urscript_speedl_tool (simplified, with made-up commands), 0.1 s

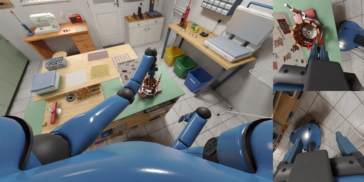R 402 754 195, 0 100 0, 94 0 -35, 94. L 129 566 519, 17 99 -1, -10 1 -99, 9. Base. Camera 1704, 0 83 56, 100 0 0

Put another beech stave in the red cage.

right: speedl(in_tool([0.000, 0.000, 0.000, 0.00, 0.00, 0.00]), a=5)
right: rq_move(0)
left: speedl(in_tool([0.001, 0.006, 0.004, -0.09, -0.01, 0.06]), a=5)
left: rq_move(255)
set_base([0.000, 0.000, 0.00])
